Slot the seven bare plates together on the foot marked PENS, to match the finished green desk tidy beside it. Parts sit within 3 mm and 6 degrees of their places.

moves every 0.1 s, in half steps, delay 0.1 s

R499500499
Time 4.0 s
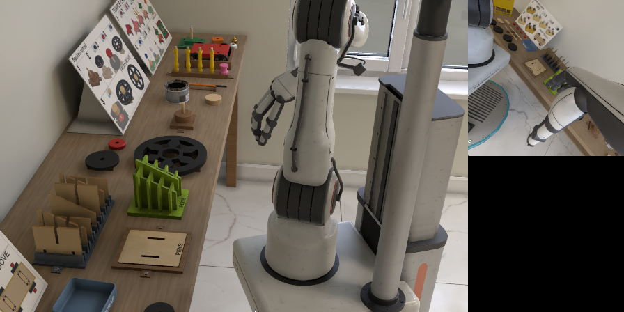C531 R540692600499600499404499473137t521485675i530648677m506649678r482650673l460647646e543590523

Ri499500500m500498500
Ri497500500m500473498r500485502l500497502
R499498499i494500500m501437479r501441491l502469509
Ri493500499m502424446r502417458l509424494
Rm503447440r503431425l510415454
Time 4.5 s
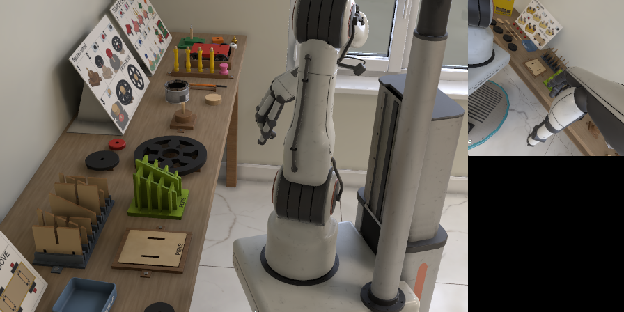C531 R540692600499600499404499473118t521484675i525648677m506598665r483606670l462625654e543590523

Rm502479458r502470436l506447436
Rm501495484l501488453
Rm500498491r501500492l500502479
Rm500500494r501500497
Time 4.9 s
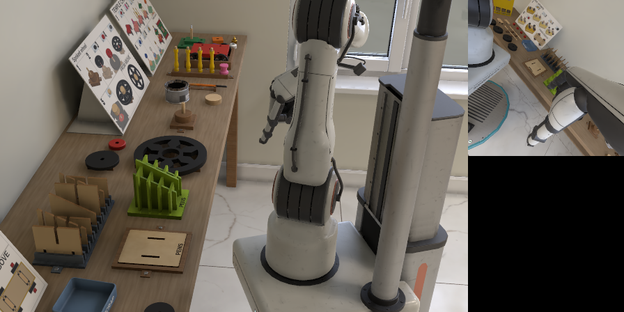C531 R540692600499600499404499473097t521484675i522643678m509562611r485557596l469555591e543590523

Rl501500497 B496502500
Rl501500498 B487508500
B474516500
B462523500
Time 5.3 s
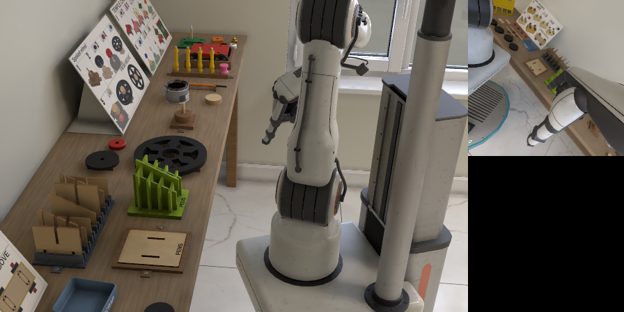C531 R546692599500600499404500473097t521484675i522643678m509562606r486557594l470555585e549590521

B454528500
B451530500
B452529500
B457526500
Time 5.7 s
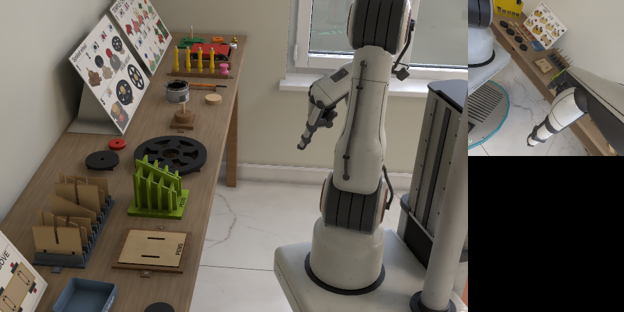C531 R570692592499600499404499473097t521484675i522643678m509562606r486557594l470555585e572590515

B465521499
B475515499
B489507500
hold
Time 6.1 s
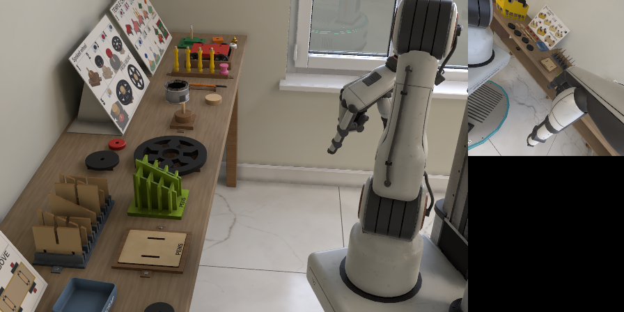C531 R583692588499600499404499473097t521484675i522643678m509562606r486557594l470555585e584590512

hold
hold
hold
hold
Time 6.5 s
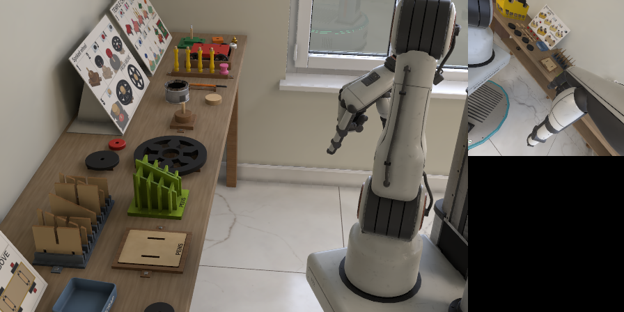C531 R582692589499600499404499473097t521484675i522643678m509562606r486557594l470555585e584590512

hold
hold
R496502496496502496500t500504501i500497500
R493504496490506490500t500510501i500492500
R489508494486510483500t500514501i500492499
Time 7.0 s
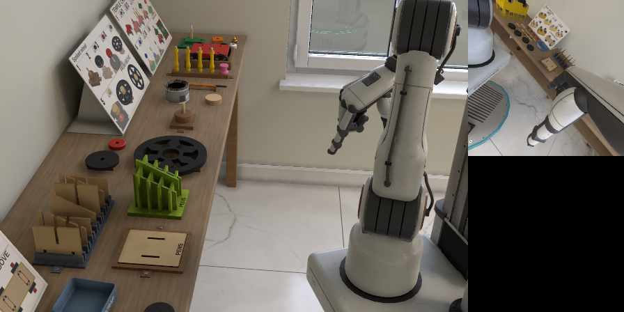C531 R582692588500600498403500474095t521485675i522641679m509562606r486557594l470555585e584590512

R486508492481514479500t500513500i500494498
R484508490481516476500t500512500i500492499
R484508493481516473500t500512500i500488500
R483508495484516473500t500513500i500486500
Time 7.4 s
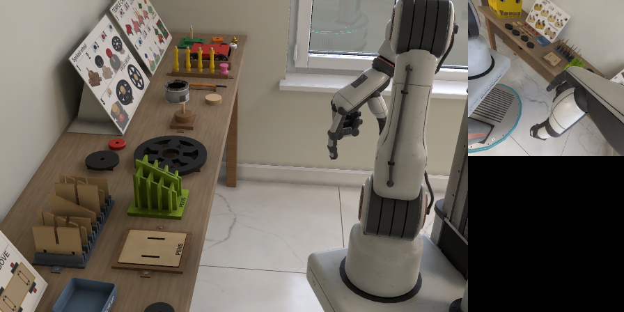C531 R580694586517597482402514484070t522504677i522628678m509562606r486557594l470555585e584590514

R480508497485518472500t500512500i500487500
R480506497488520472500t500511500i500487500
R477506497491520472500t500510500i500488500
R475504500494520472500t500510500i500489500
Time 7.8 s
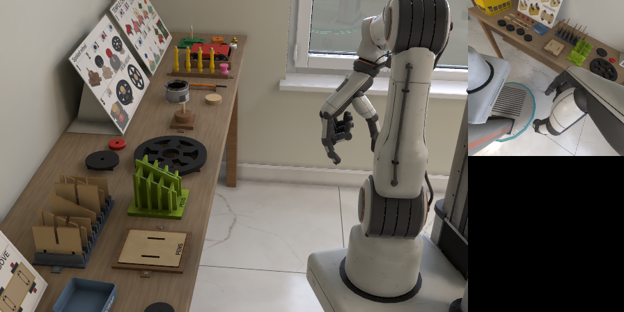C531 R578696585532590469405532493049t522518677i522612678m509562606r486557594l470555585e583590517

R475504503497522472500t500509500i500489500
R473506505498522470500t499509500i499489500
R470506505501522470500t500510500i500489500
R468504507505522472500t500511500i500489500
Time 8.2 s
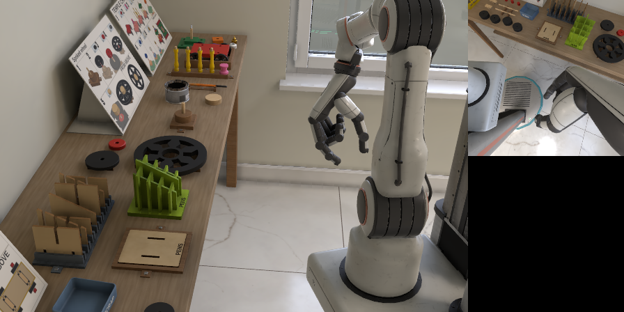C531 R573696585546579459415552506030t521529677i522598678m509562606r486557594l470555585e581591519

R465504508507524473500t500511500i500490500
R462506510510524473500t500511500i500495500
R461506512514524474500t500502499i500496499l500500499
R458506512517522477500t501511497i502486496m500500497r500501497l500501497
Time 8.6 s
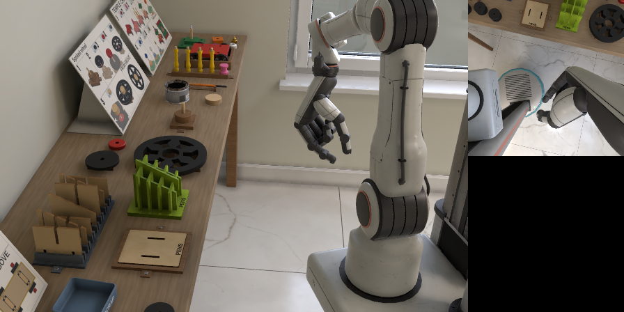C531 R565698587555569453433570524009t521545677i522586678m509562606r486557594l470555585e577591521

R455506512518524479500t500503500i500499500m500500499r499500500l500500499
R451506513520524480500t501506499i501496499m500500499r500500499
R448506513521524481500t501516495i502487495m500500496r500501497l501500497
R444506515524524484500t499497501i499504501m500500501r500500501l500500501
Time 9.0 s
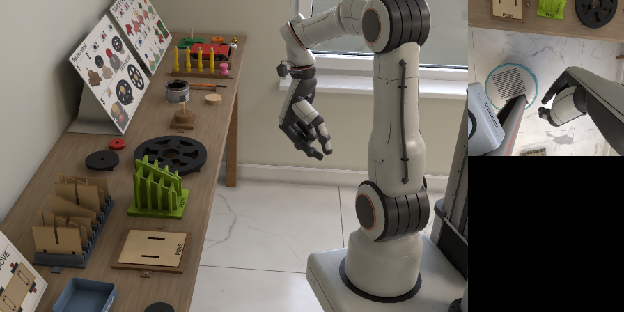C531 R557699590558565451450576542001t522549676i523580677m509562604r486557593l470555584e575592522

R441506515527522487500t500503500i500499500m500499500r499500500l501500500
R437508514530522490500t499493503i498510503m500500503r500500503l500500502
R435508512530522493500i499507502l500500501
R432506512530524495500
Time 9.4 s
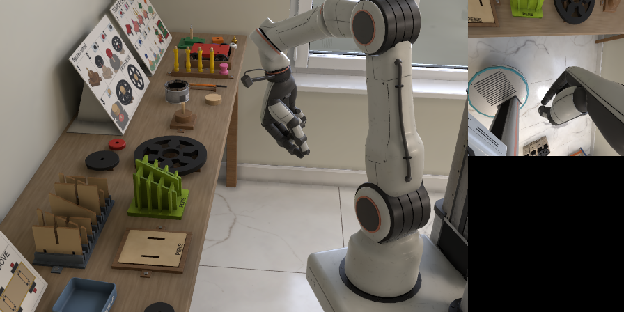C531 R542701594557569454469569566000t522552676i523580677m509562605r486557593l470556584e569592523

R429504512530522498500
R425504511533520501500
R422504508533520504500
R418502507531520508500
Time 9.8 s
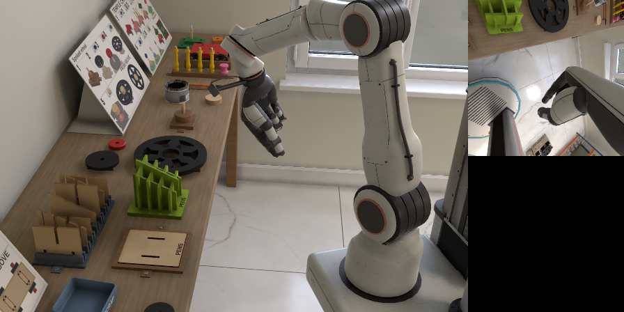C531 R529702597552576461481555581004t521549677i522584678m509562605r486557594l469555584e566593523

R417500505531520511500
R412498501531518514500
R411498497530516515500
R409496493529516519500
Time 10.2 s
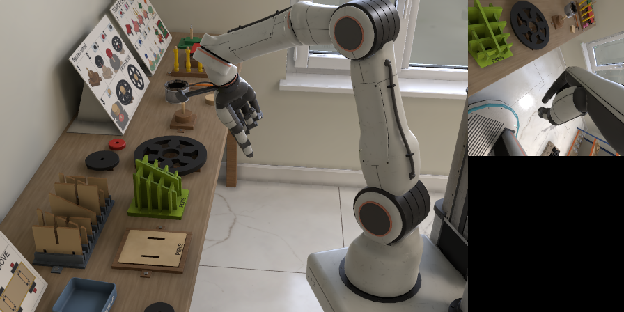C531 R507703599540588475492530595004t521548677i522584678m509562605r486557594l469555585e560594522

R405492488529516522500
R404490484526514525500
R404490481524514527500
R404488476522512529500
